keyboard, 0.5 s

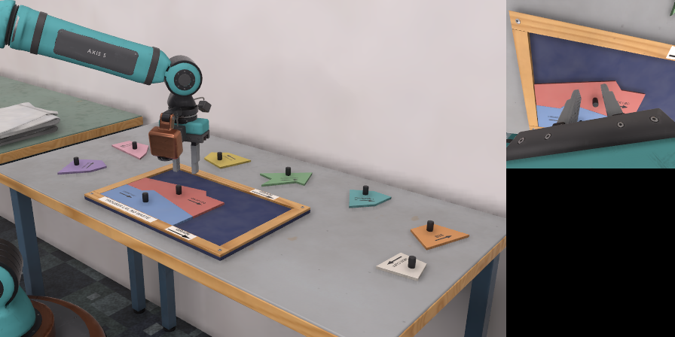R -165 520 1373, 0 100 0, 95 0 -31, 38. Camera 586, 0 36 93, 100 0 0

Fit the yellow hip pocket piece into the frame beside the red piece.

> d37 w111 q15
